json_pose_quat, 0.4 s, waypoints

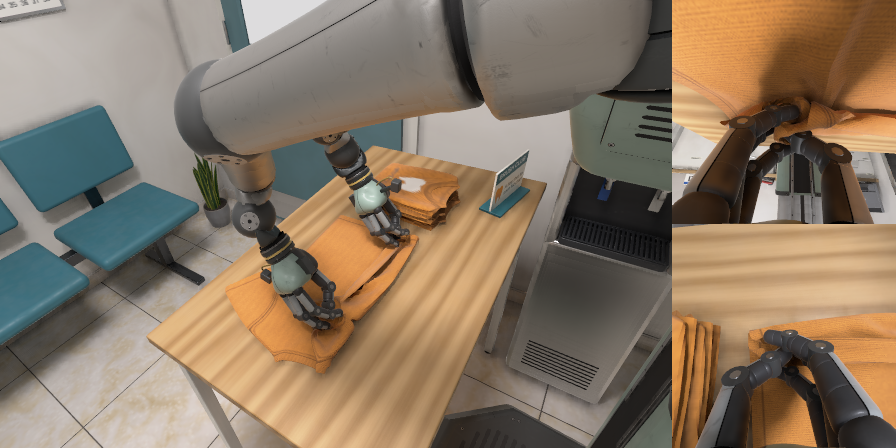R 433 -128 36, -57 -3 -82, -6 100 0, 0, tips 0 0 141, 23 -12 140, 0 13 151, -23 -12 141. L 424 144 35, -57 -3 -82, 5 -100 0, 0, tips 0 5 141, 23 7 141, 0 -12 149, -23 12 141. Base. Camera 84 481 618, 52 -60 -61, -79 -60 -8
{"right": {"position": [0.433, -0.128, 0.036], "rotation": [0.300, 0.030, -0.954, 0.008], "gripper": 0.000, "thumb": [0.000, 0.000, 0.141], "index": [0.023, -0.012, 0.140], "middle": [0.000, 0.013, 0.151], "ring": [-0.023, -0.012, 0.141]}, "left": {"position": [0.424, 0.144, 0.035], "rotation": [0.010, 0.953, 0.026, -0.302], "gripper": 0.000, "thumb": [0.000, 0.005, 0.141], "index": [0.023, 0.007, 0.141], "middle": [0.000, -0.012, 0.149], "ring": [-0.023, 0.012, 0.141]}, "base": [0.000, 0.000, 0.000]}

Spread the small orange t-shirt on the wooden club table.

{"right": {"position": [0.435, -0.127, 0.035], "rotation": [0.300, 0.031, -0.954, 0.009], "gripper": 0.001, "thumb": [0.000, 0.013, 0.133], "middle": [0.000, -0.013, 0.139]}, "left": {"position": [0.426, 0.145, 0.032], "rotation": [0.009, 0.953, 0.026, -0.301], "thumb": [0.000, -0.009, 0.133], "index": [0.023, 0.008, 0.140], "middle": [0.000, 0.010, 0.139], "ring": [-0.023, 0.013, 0.141]}}
